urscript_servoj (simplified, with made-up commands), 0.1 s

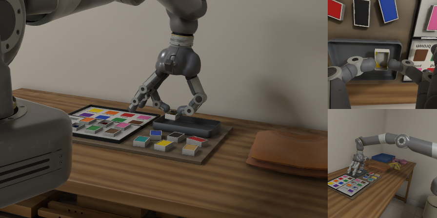R joints -14 75 9 30 -32 90 -116, 798 230 56, -2 6 -100, -29 96 6, 20, tips 0 -24 158, 30 103 173, 0 19 160, -30 103 172. Torso joints 745. Camera -237 -502 374, 78 58 -24, 60 -80 6
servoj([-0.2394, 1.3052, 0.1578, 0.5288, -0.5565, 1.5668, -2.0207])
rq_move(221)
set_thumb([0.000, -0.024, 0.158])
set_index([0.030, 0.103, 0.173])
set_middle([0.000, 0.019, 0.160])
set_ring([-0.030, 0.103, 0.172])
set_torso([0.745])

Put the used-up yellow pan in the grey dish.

servoj([-0.2398, 1.3086, 0.1577, 0.5283, -0.5558, 1.5631, -2.0181])
rq_move(247)
set_thumb([0.000, -0.022, 0.157])
set_middle([0.000, 0.015, 0.158])
